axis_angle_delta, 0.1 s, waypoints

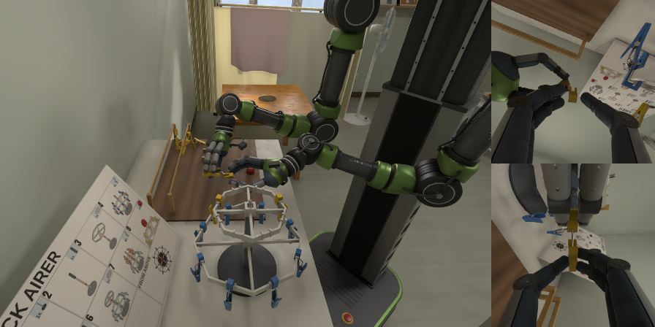R 525 -289 170, 76 61 -24, 18 15 97, 7, tips 0 -13 145, 12 11 146, -12 11 147. L 487 -225 173, 76 -63 -15, 58 76 -27, 23, tips 0 20 146, 12 -20 146, -12 -20 146. Base. Camera 869 262 662, -53 -61 -58, -77 64 3

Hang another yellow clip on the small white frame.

right position: 0.0 -0.1 0.0; rotation: -0.94 -0.06 -0.33 0.2; gripper: 0.0; thumb: 0.0 0.7 -0.3; index: 0.0 -0.5 -0.2; middle: 0.0 -0.9 -0.4
left position: 0.0 0.0 0.0; rotation: 0.43 -0.78 0.46 0.6; gripper: 1.2; thumb: 0.0 -0.6 0.0; index: 0.0 0.5 0.0; middle: 0.0 0.5 0.0
base: 0.0 0.0 0.0
